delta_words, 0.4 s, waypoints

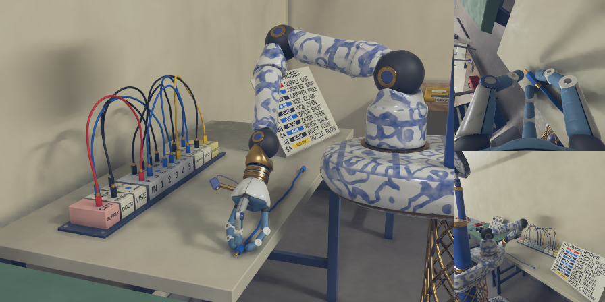R 16 507 1043, -25 70 -67, 26 71 65, 24, tips 0 -20 147, 18 10 147, -17 10 147. Base. Camera 530, -1 27 96, 100 3 0

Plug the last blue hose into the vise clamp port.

R down 10 near 1 tipaway 0 open 1t500500500i500500500m500502500 B500500500
